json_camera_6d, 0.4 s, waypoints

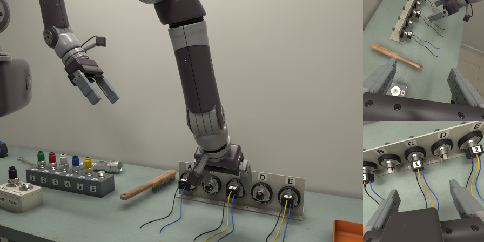R 110 148 791, 28 69 67, 88 9 -46, 94. L -210 -62 895, 60 79 -10, -27 8 -96, 94. Camera 397, 0 -98 -18
{"right": {"position": [0.110, 0.148, 0.791], "rotation": [0.376, -0.717, 0.587, 0.884, 0.088, -0.459], "gripper": 0.094}, "left": {"position": [-0.210, -0.062, 0.895], "rotation": [0.750, -0.606, -0.266, -0.273, 0.082, -0.958], "gripper": 0.094}}

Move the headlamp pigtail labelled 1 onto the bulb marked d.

{"right": {"position": [0.103, 0.149, 0.802], "rotation": [0.319, -0.740, 0.593, 0.913, 0.070, -0.403], "gripper": 0.094}, "left": {"position": [-0.209, -0.063, 0.895], "rotation": [0.749, -0.606, -0.267, -0.274, 0.082, -0.958], "gripper": 0.094}}
